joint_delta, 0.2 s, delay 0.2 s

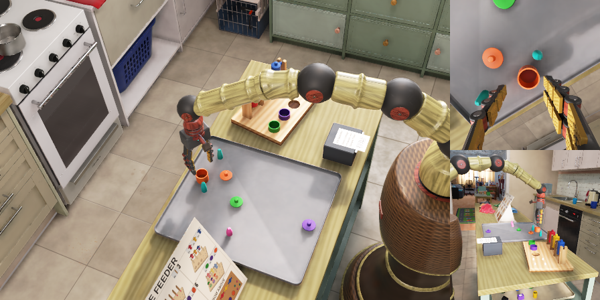R joints 10 56 16 46 0 62 43, 819 -132 93, -1 0 -100, 80 60 -1, 63. Torso joints 248. Base. Camera 557 1012 1580, 9 -63 -77, -100 -6 -7

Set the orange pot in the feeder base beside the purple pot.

R497509497492502499515500 B500500500
